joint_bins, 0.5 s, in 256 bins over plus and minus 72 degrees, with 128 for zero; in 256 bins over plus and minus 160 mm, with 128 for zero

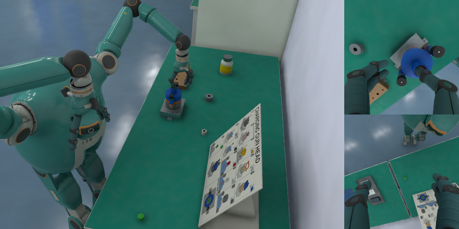R joints -6 147 55 101 -34 95 140, 322 -187 395, 0 0 -100, 0 100 0, 126, tips 0 -75 146, 12 74 147, -12 74 147. L joints 53 127 -55 118 115 -68 68, 298 496 148, 0 -1 -100, -52 -85 1, 55, tips 0 37 145, 12 -36 146, -12 -36 147. Torso joints 466. Base. Camera 867 -711 1067, -35 69 -64, 88 47 3

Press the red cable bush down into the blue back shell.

128 128 128 128 128 128 128 255 128 128 128 128 128 128 128 128 128 127 127 127 128 127 130 128 114 128 128 128 128 128 128 128 128 128 128 128 128 128
